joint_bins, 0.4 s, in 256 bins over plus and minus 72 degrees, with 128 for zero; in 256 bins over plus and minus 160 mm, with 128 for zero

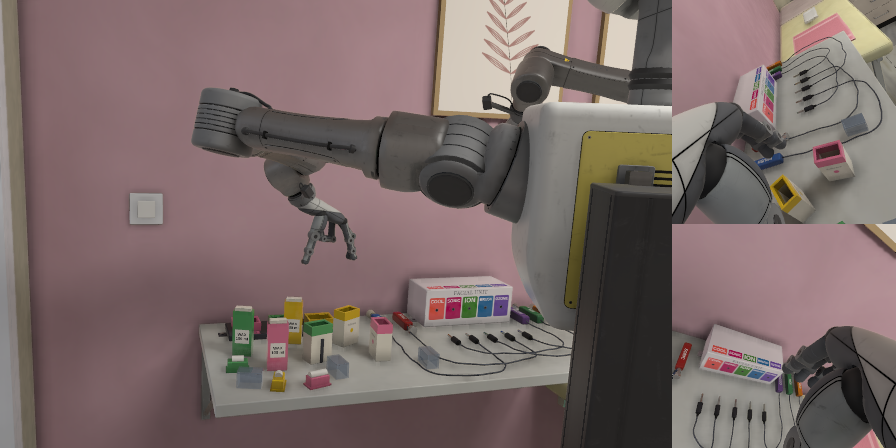R joints 100 29 -63 86 -115 94 -105, 611 93 456, 0 0 -100, 100 0 0, 104, tips 9 -10 133, 25 112 135, 7 113 135, -11 113 131. L joints 44 93 -53 102 120 -47 -39, 568 482 254, -3 -5 -100, -67 75 -1, 104, tips 9 10 133, 26 -112 135, 6 -113 135, -11 -44 71. Torso joints 902. Camera -765 304 563, 98 12 -17, 13 -99 5

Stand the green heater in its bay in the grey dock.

128 128 128 128 128 128 128 255 128 128 128 128 128 128 128 128 128 128 128 128 138 130 110 124 133 135 118 255 128 128 128 128 128 128 128 128 128 128 128 128 127
